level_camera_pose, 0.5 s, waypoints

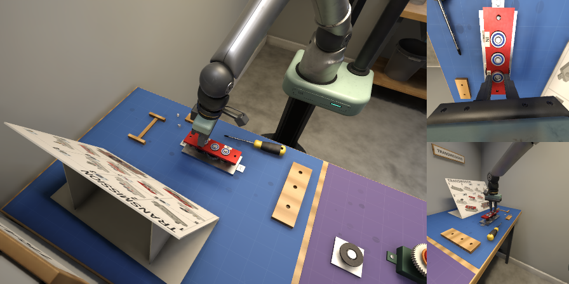R -4 564 452, -12 99 4, -36 0 -93, 24. Camera 1496, 4 79 61, 100 -5 0
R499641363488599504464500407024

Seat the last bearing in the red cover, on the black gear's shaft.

R499641363488599505464500407039
